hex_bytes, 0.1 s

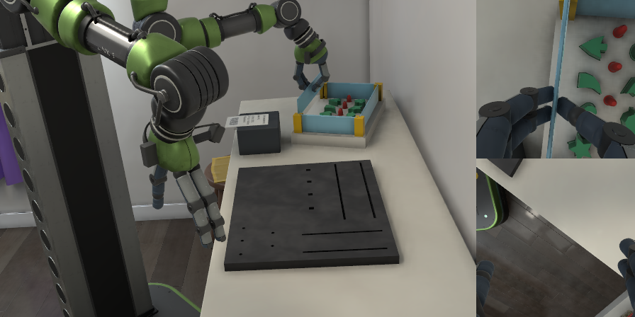R -129 442 756, 0 100 0, 63 0 -78, 126, tips 0 -75 146, 12 74 147, -12 74 147. L 152 545 1591, 0 96 28, 93 10 -36, 0, tips 0 7 144, 12 -7 146, -12 -8 146. Base. Camera 656, -4 42 90, 99 11 0

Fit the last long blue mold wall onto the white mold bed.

8008008008008008000008008008008008008008008008007E1802863800800800FFF800800800800800800800800800800800800
